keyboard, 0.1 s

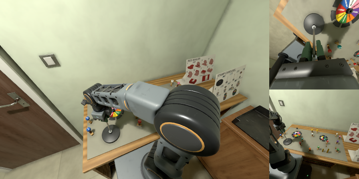R -164 460 280, 0 100 0, 14 0 99, 16. Base. Camera 674, 0 66 75, 100 0 0

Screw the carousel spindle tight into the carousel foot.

> q9 z6
